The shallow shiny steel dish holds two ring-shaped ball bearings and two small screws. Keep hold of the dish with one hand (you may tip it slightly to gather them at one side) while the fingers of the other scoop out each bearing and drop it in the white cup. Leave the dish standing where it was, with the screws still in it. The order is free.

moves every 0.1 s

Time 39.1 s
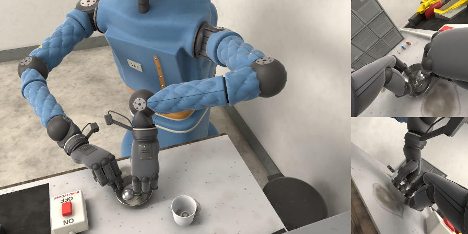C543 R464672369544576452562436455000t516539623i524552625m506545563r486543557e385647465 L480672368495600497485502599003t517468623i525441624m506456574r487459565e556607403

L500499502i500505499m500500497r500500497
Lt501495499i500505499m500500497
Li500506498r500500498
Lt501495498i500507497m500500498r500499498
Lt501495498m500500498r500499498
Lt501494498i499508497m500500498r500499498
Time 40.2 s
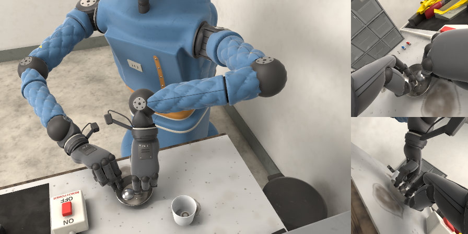C543 R464671369544576452562436455000t516539623i524552625m506545563r486543557e385647465 L480671368495600497485502599000t516464622i524443624m506456566r487458558e556607403

hold
L500498501t502488496i499512495m500500499r500500498
L500497501
hold
L500497502
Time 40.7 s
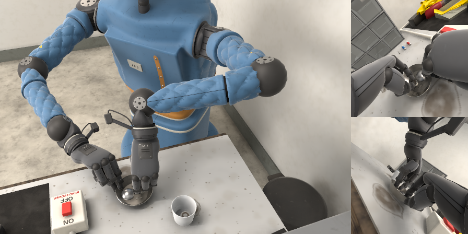C543 R464671369544576452562436455000t516539623i524552625m506545563r486543557e385647465 L480671368495600497485502599000t516464623i524444624m506455564r486458556e556607403

L500495502
L500492501
L501488500e500500500
L503483500e502499501
R500498502 L508479497e508497503
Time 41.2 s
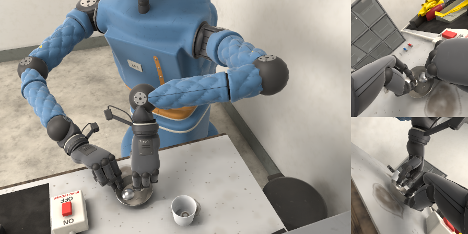C543 R464671369544576452562436455000t516539623i524552625m506545563r486543557e385647465 L481668368495600497485502599000t516464623i524444624m506455564r486458556e558606404

L513477493
L521481488
L528485484
L533489481
L535491479e525509508
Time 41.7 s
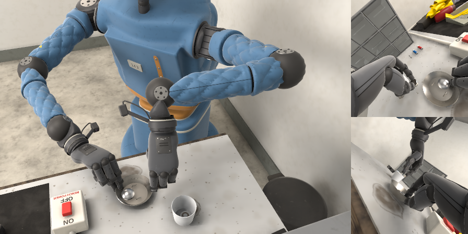C543 R464671369544576452562436455000t516539623i524552625m506545563r486543557e385647465 L493658361494600497485502599000t516464623i524444624m506455564r486458556e569605408

L535495479e523512508
L532498481
L524500486
L517501490
L510502495
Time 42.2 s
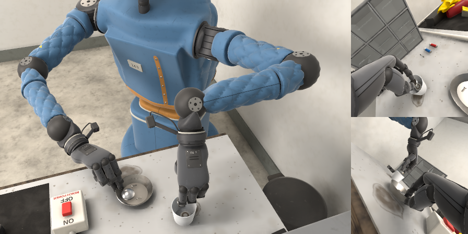C543 R464671369544576452562436455000t516539623i524552625m506545563r486543557e385647465 L508658352494600497485502599000t516464623i524444624m506455564r486458556e579609413

L505503498
hold
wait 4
L499498502
hold
hold
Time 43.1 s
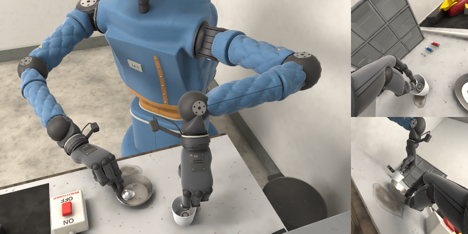C543 R464671369544576452562436455000t516539623i524552625m506545563r486543557e385647465 L510659350495600497485502599000t516464623i524444624m506455564r486458556e580610413

Lm500500499
Lt502491497i499509496m500500501r500500502
Lt502499499i500501499m500501505r500501505
Lt501505501i500495501m500500508r500502508
Lt501506501i501493501m500500506r500500507
Lt500506501m500500506r500501505
Li500497501r500501503
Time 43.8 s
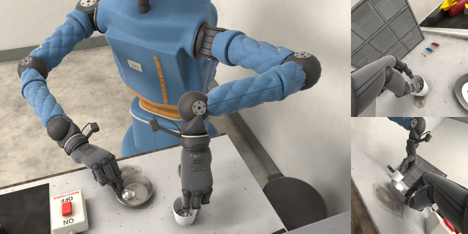C543 R464671369544576452562436455000t516539623i524552625m506545563r486543557e385647465 L510659350495600497485502599006t517470623i525438624m506456572r487459565e580610413

L500495501t500501500
L500491502
R499498501500499500500 L501485504497500501500
R498498500 L503481506494500501500
R497498499500498500500 L507479509491499501500
